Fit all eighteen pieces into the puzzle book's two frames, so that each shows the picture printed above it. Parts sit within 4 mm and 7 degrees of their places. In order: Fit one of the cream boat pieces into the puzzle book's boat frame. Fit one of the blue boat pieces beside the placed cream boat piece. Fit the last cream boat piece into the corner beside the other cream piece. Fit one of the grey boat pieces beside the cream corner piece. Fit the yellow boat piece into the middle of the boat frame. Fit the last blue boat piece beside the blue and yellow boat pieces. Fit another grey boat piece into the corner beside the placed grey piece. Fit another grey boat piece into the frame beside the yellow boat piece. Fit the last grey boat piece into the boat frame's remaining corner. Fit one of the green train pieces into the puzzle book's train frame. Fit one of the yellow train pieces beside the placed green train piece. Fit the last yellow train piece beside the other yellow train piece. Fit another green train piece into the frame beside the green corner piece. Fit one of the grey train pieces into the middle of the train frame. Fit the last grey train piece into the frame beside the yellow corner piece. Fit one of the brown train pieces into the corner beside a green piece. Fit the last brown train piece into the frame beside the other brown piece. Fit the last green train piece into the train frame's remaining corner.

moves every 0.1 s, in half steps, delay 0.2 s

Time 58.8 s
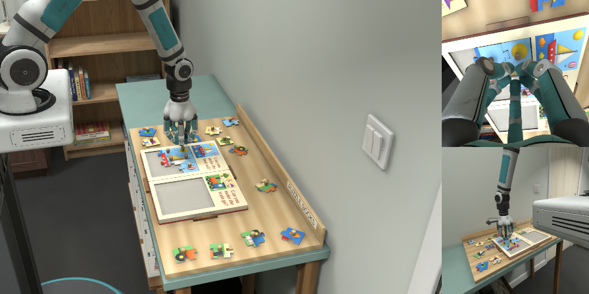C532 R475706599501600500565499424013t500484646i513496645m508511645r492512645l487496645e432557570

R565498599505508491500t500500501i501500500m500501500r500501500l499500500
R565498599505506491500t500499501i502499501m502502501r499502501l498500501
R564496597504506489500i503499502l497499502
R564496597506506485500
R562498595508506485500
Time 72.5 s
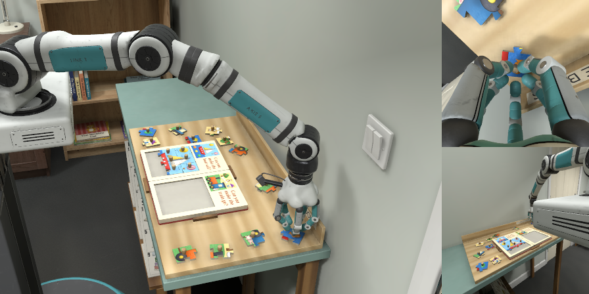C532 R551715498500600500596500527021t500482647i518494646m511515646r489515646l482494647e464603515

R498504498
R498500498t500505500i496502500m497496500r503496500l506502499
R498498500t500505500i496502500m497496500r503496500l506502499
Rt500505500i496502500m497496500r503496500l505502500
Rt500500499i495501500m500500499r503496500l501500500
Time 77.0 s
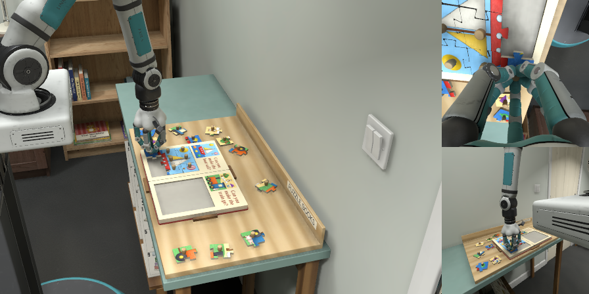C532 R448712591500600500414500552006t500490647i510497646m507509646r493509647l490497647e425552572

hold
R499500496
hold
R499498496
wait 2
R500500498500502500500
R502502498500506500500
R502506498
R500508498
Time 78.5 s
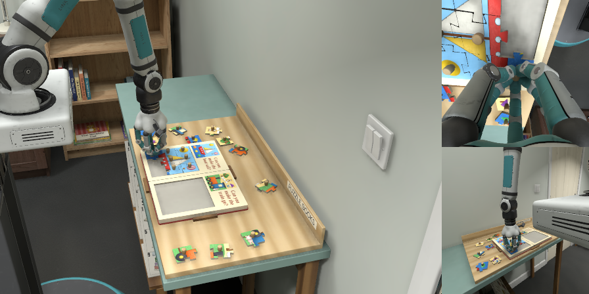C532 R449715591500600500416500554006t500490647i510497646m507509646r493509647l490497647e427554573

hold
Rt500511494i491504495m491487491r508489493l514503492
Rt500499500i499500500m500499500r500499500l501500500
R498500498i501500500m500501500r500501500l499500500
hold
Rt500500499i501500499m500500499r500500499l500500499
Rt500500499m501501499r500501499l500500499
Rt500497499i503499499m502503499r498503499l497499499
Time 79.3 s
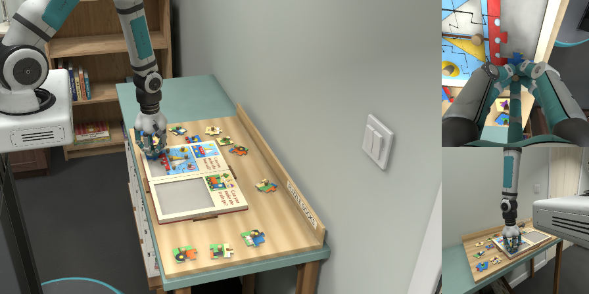C532 R449715591500600500416500554010t500488647i513496647m508511647r492511647l488496647e427555573

Rt500497499i504499499
Rt500497500i502499500m501502500
Ri500500501m500500501r500500501
R500488498t500497501i502499501m501501501r499502501l497499501
R500474498t500497500r499501500l497499500
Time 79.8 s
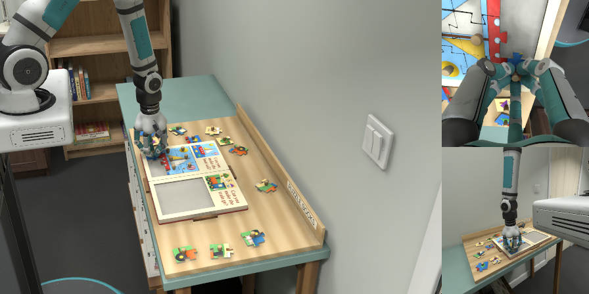C532 R449715591500600500416500554017t500484646i516495646m509514646r490514646l485495646e427555573

R500462498m501501500
R500458500m501501500
R510466509
R524484522
R543496540
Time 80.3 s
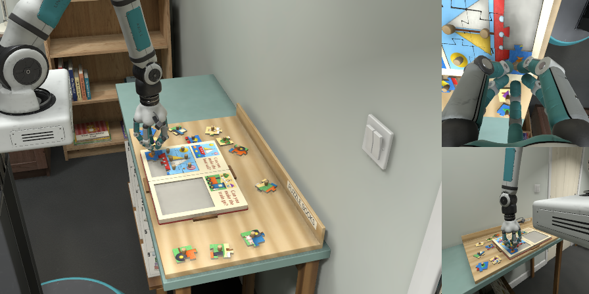C532 R450707592500600500416500554020t500481646i517494647m511515647r490515646l482495646e422548569

R560498559
R572498571
R577498577
R575498575
R567498566
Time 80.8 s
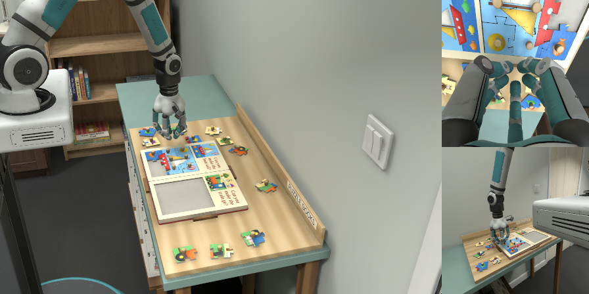C532 R467706609500600500416500554021t500481646i517494647m511515647r489515646l482495646e427556575

R553498550
R533498531
R517498516
hold
R500496500
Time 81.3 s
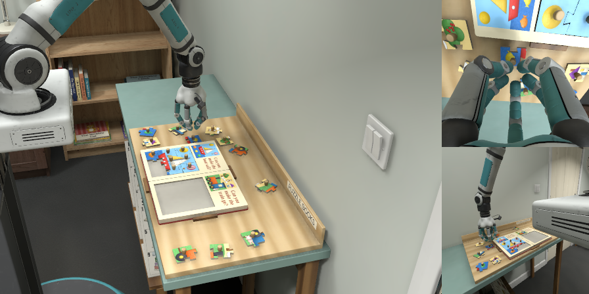C532 R480706621500600500416500554021t500481646i517494647m511515647r489515646l482495646e432564579

hold
hold
R499512496
R501526496
R502536498
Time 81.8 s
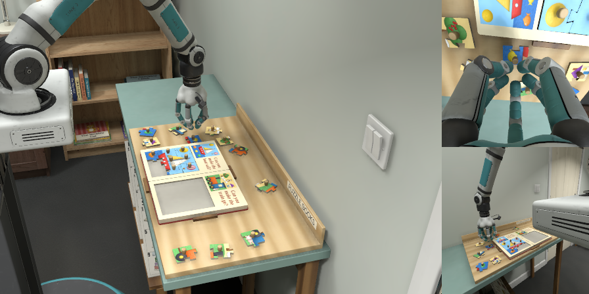C532 R480707622500600500416500554021t500481646i517494647m511515647r489515646l482495646e432564580

R500540498
R497534496
R500522498t500501500i498501500m499498500r501499500l501500500
R500512498t500504500i495502500m497496500r503496500l505501500
Rt500504500m497496500
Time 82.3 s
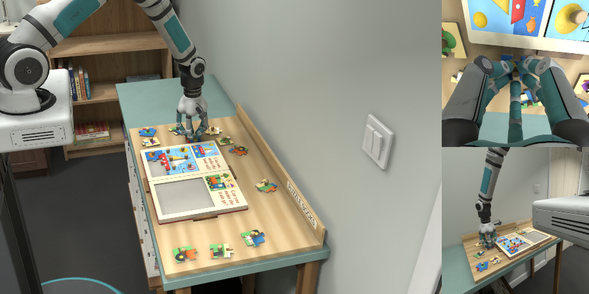C532 R480717622500600500416500554020t500482646i517494647m511515647r490515646l482495646e436571582

R497500496t500505500i495502500m497495500r503496500l505501500
Rt500504500i495502500m497495500r503496500l505502500
Rt500504500i495502500m497495500r503496500l505502500
Rt500501500i498501499m498498499r501499499l501501499
Rt500507496i489503493m493491493r506491493l510503493
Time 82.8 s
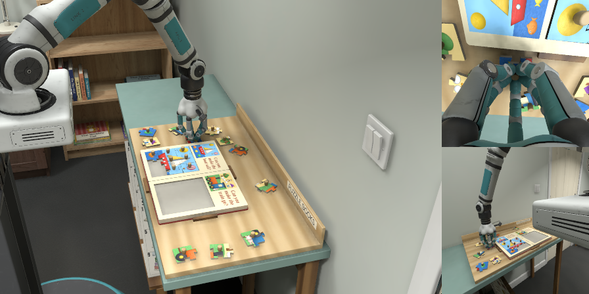C532 R480718621500600500416500554009t500487647i512496648m507510648r493510648l488496648e436571583

R500496498t500513491i480506485m487483485r512483486l519506486
R500478498t500517488i475508480m484478480r515479481l525508481
R498458498i476508482m485479482l524508483
R498448498500502500500t500516490m486480482r515480483
R497450496500506500500
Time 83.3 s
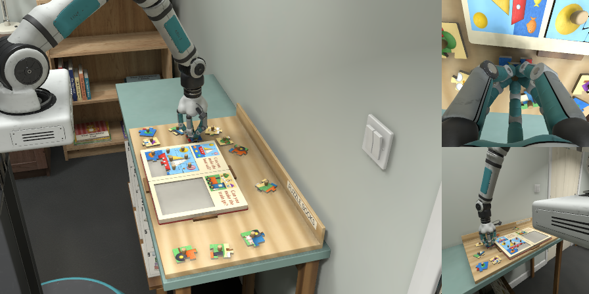C532 R480713622500600500416500554005t500489645i510497646m506508646r493509646l489496646e434568581

R494468489500518500500
R489486482500532500500
R484496474500550500500
R479498469500564500500
R476498463500574502500
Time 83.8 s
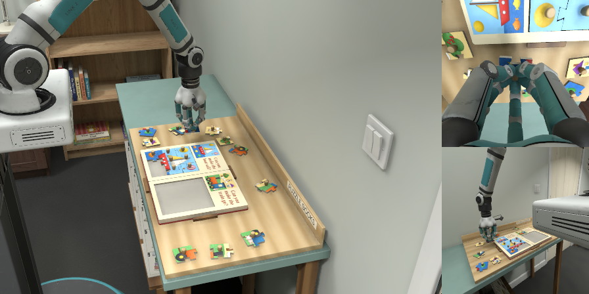C532 R478706618500600500432500573005t500489646i510497646m506508646r493509646l489496646e431562578

R475498461500578500500
R475498461500578500500
R474498462500578500500
R473498460500578500500
R475498459500578500500
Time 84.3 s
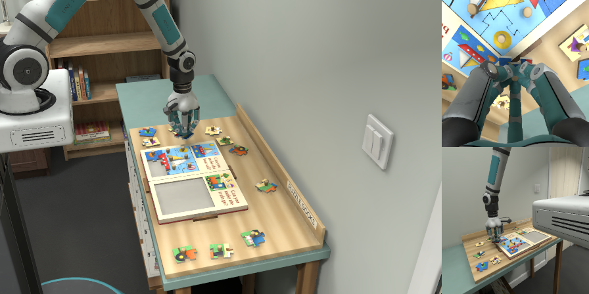C532 R471706608500600500499500600005t500489646i510497646m506508646r493509646l489496646e429557574

R475498461500580500500
R474498462500580502500
R474498462500578502500
R475498459500578500500i477506483l523509483
R475498459500578500500
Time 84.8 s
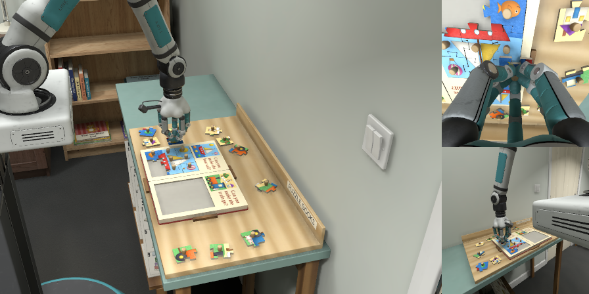C532 R464706598500600500568500573005t500489646i510497646m506508646r493509646l489496646e428553570

R475498461500578500500
R475498461498580500500
R475498461500580500500
R474500462500578500500
R474498462500576500500
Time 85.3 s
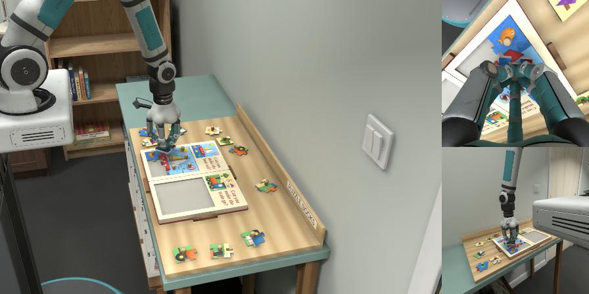C532 R458706588500600500600500506005t500489646i510497646m506508646r493509646l489496646e426549565

R478498465500570500500
R481502469500560500500
R486508478500542500500
R492514487500526500500
R495518493500512500500
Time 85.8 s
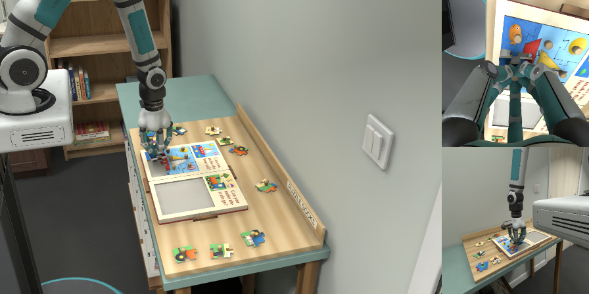C532 R452707580500600500586500449005t500489646i510497646m506508646r493509646l489496646e426548562

R497520496
R498514498500500500500
R498510498
R500504498
R500502498
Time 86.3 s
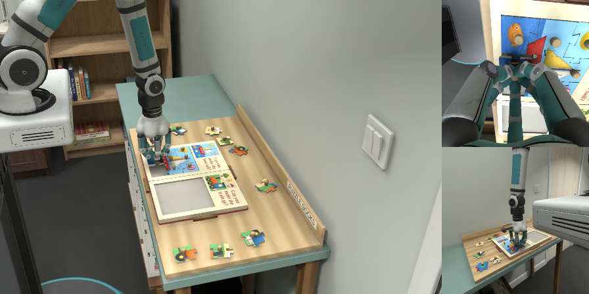C532 R452712579500600500583500444005t500489646i510497646m506508646r493509646l489496646e429551565

hold
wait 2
R500500498
R502502500500502500500
R502504500
R498508498
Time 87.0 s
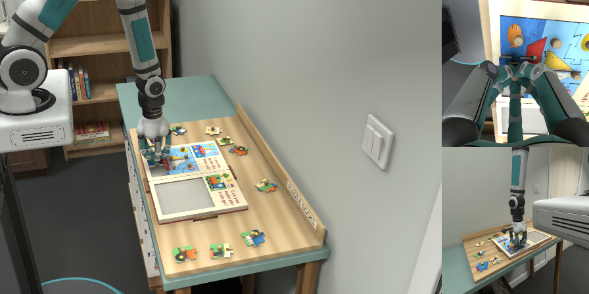C532 R452713579500600500583500444005t500489646i510497646m506508646r493509646l489496646e430552565

R497508496
R499506496
R500502498
hold
hold
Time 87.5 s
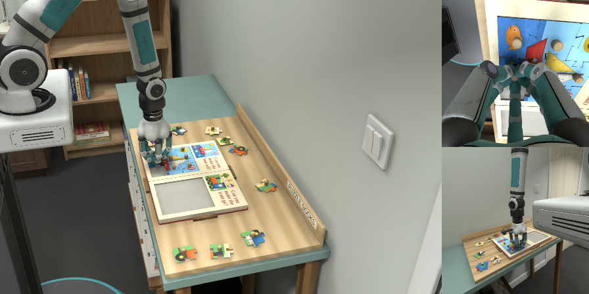C532 R452715579500600500582500443005t500489646i510497646m506508646r493509646l489496646e431554566

hold
Rt500509495i488503492m492490492r508490492l513505492
Rt500501500i499500500m499500500r500499500l501500500
Rt500499500i501500500m500501500r499500500l499500500
Rr499500500
Rt500499499i500500499m500500499r500500499l500500499
Ri500500499m500500499r500501499l499500499
Rt500498499i502499499m501502499r499502499l498499499
Rm502502499
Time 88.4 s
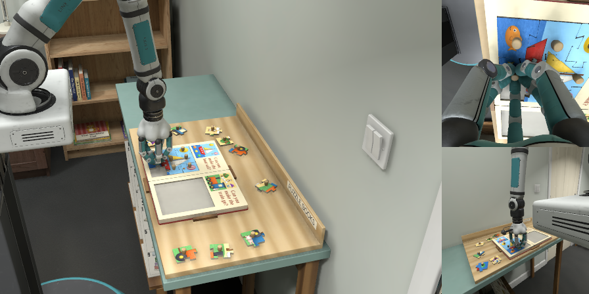C532 R452715579500600500582500443010t500486646i512496646m507510647r492511646l487495646e431554566

Rm501501500
Rt500499501i502499501m502502501r499501501l499500501
R498490498t500497501i504499501m502503501r498503501l497500501
R498474498
R498462498
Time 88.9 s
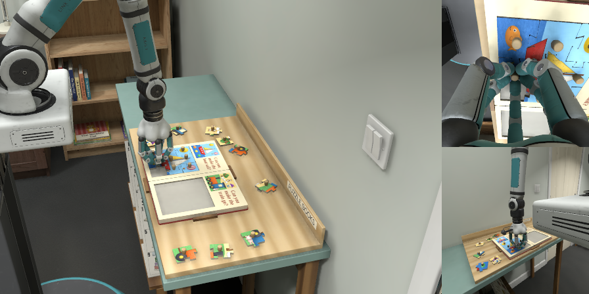C532 R452714579500600500582500443016t500484646i515495646m509513646r490513646l484495646e431553566

R498458500
R496466513
R491484532
R485496557
R479498582
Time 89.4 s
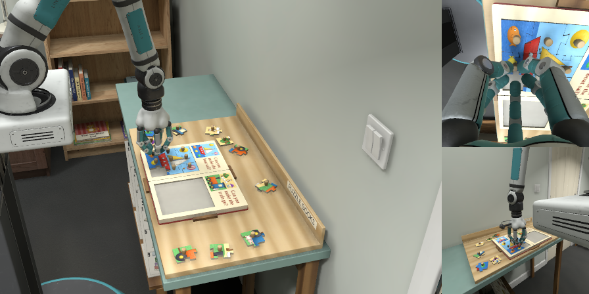C532 R451706583500600500582500443020t500482646i517494647m511514647r489515647l483495646e424547564

R473498598
R470500604
R471498606
R471498608
R472498602
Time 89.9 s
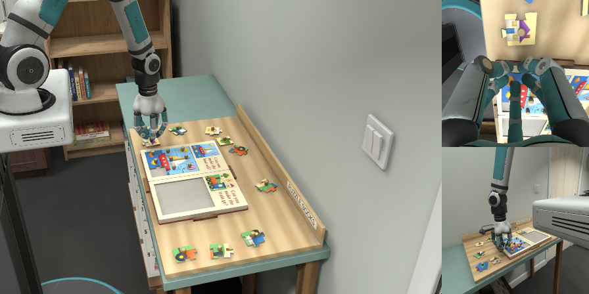C532 R444706610500600499582500443020t500482646i518494647m511514647r489515647l483495646e417551578

R476498591
R481498570
R487498543502500500500
R493498521
R497498507
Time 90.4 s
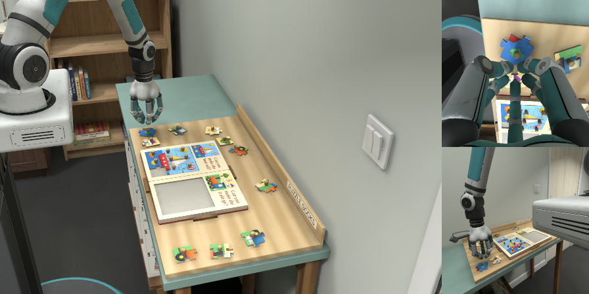C532 R439706633500600499582500443020t500482646i518494647m511514647r489515647l483495646e412556588

hold
hold
R500512498
R500526498
R500536498
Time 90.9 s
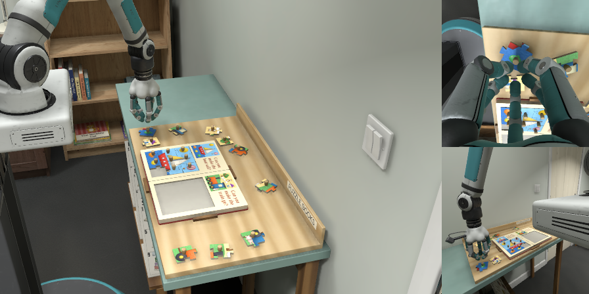C532 R439707634500600500582500443020t500482646i518494647m511514647r489515647l483495646e412557589

R500540498
R500532498
R500520498t500501500i498501500m499498500r501499500l501500500
R497512496t500504500i495502500m497496500r503496500l505501500
R497506496m497496500
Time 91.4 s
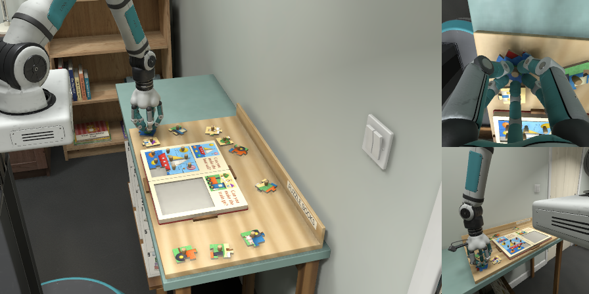C532 R439717634500600500582500443020t500482646i517494647m510514647r489515647l483495646e415563593

Rt500504501i495502500m497495500r503496500l505502500
Rt500504501i494502500m497495500r503496500l505502500
Rt500505500i494502500m496495500r503496500l505502500
R500498498t500501499i498500499m499499499l501500499
Rt500508495i489503492m493490492r506491493l511503493
